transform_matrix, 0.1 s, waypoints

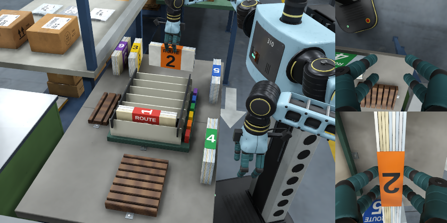R 324 -447 140, 1 0 -100, -46 -89 0, 30, tips 19 -23 130, 19 23 130, -19 23 131, -19 -23 131. L 309 342 182, 0 0 -100, 25 97 0, 43, tips 19 30 131, 19 -30 131, -19 -29 131, -19 30 132. Base. Camera 653 842 811, -19 -76 -62, -98 22 2
right matrix: 0.886 -0.463 0.005 0.324 -0.463 -0.886 -0.003 -0.447 0.006 0.001 -1.000 0.140; gripper: 0.030; thumb: 0.019 -0.023 0.130; index: 0.019 0.023 0.130; middle: -0.019 0.023 0.131; ring: -0.019 -0.023 0.131
left matrix: -0.968 0.252 0.000 0.309 0.252 0.968 0.001 0.342 0.000 0.001 -1.000 0.182; gripper: 0.043; thumb: 0.019 0.030 0.131; index: 0.019 -0.030 0.131; middle: -0.019 -0.029 0.131; ring: -0.019 0.030 0.132
base: 0.000 0.000 0.000

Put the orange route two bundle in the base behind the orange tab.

right matrix: 0.940 -0.342 -0.005 0.335 -0.342 -0.940 -0.001 -0.423 -0.004 0.003 -1.000 0.187; gripper: 0.015; thumb: 0.019 -0.013 0.127; index: 0.019 0.006 0.124; middle: -0.019 0.006 0.125; ring: -0.019 -0.006 0.125
left matrix: -0.965 0.264 -0.001 0.309 0.264 0.965 0.001 0.343 0.002 0.001 -1.000 0.182; ring: -0.019 0.030 0.131
